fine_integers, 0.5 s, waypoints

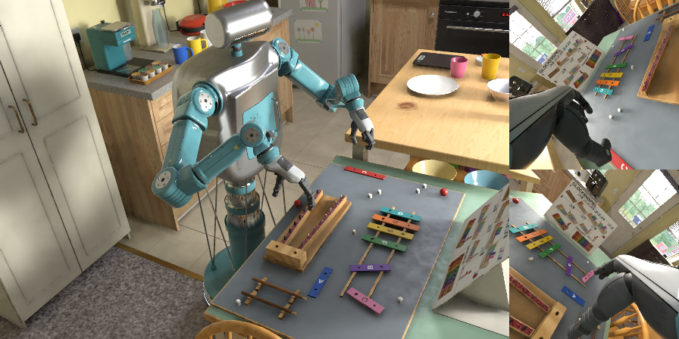R 456 -338 255, 0 0 -100, 100 0 0, 96, tips 15 -12 123, 21 106 124, 4 106 125. L 462 138 168, 0 1 -100, -89 45 0, 35, tips 16 -10 118, 16 -76 109, 6 -43 75. Base. Camera 1051 -1304 1098, -50 67 -54, 83 54 -9
45556,-33756,25514,-22205,-22222,-10,9600,1501,-1199,12308,2122,10562,12426,403,10632,12533,46201,13816,16801,-16475,26691,110,3463,1592,-988,11761,1610,-7579,10863,579,-4324,7468,0,0,0

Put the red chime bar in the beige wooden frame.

45560,-33763,25500,-22212,-22223,7,9600,1500,-1198,12309,2123,10560,12426,403,10630,12534,44789,18115,9486,-6047,30820,69,2205,1586,-1921,10678,1646,-7102,10780,679,-4324,7468,0,-2,0
